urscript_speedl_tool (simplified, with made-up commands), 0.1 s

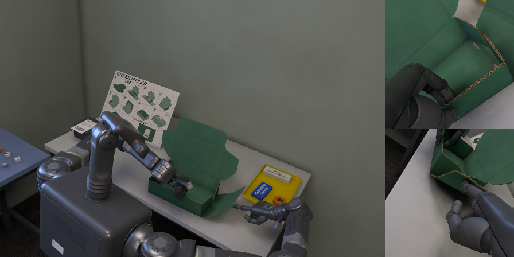R 331 964 924, -14 98 13, -72 -19 67, 0, tips 32 83 87, 27 145 96, 5 40 64, -9 38 59, -21 38 55. L 48 960 1044, 1 100 2, -53 3 -85, 0, tips 15 -39 123, 23 -52 125, 5 -51 124, -10 -43 55, -22 -42 51. Base. Camera 1016, 5 52 85, 99 -10 0

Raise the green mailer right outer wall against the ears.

right: speedl(in_tool([-0.035, 0.123, -0.077, 0.07, 0.01, -0.17]), a=5)
right: rq_move(255)
right: set_thumb([0.000, 0.000, 0.000])
right: set_index([0.000, 0.000, 0.000])
right: set_middle([0.000, 0.000, 0.000])
right: set_ring([0.000, 0.000, 0.000])
right: set_little([0.000, 0.000, 0.000])
left: speedl(in_tool([0.003, -0.001, 0.006, -0.05, 0.02, 0.00]), a=5)
left: rq_move(255)
left: set_thumb([0.000, 0.000, 0.000])
left: set_index([0.000, 0.000, 0.000])
left: set_middle([0.000, 0.000, 0.000])
left: set_ring([0.000, 0.000, 0.000])
left: set_little([0.000, 0.000, 0.000])
set_base([0.000, 0.000, 0.00])
